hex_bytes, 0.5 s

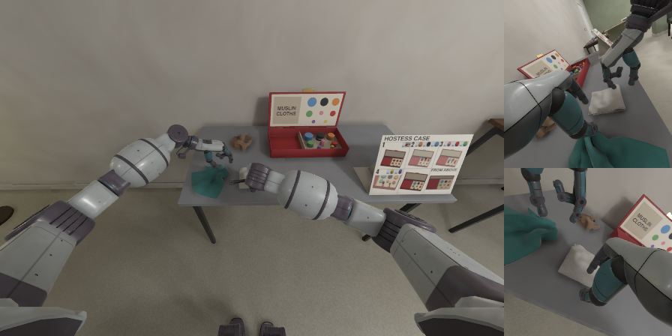R 5 670 498, 1 100 6, 1 -6 100, 24, tips 21 27 153, 22 89 154, 8 54 93. L -144 617 588, 30 95 -3, -90 28 -33, 32, tips 21 -22 153, 22 -95 155, 9 -55 93. Base. Head 0 48. Camera 732, 0 74 67, 100 0 0

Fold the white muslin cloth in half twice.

80C7EA7F846680280ACB780080080080080080080080080068145E9B95B679BAAAB51800800800800800800800800800800800800800800
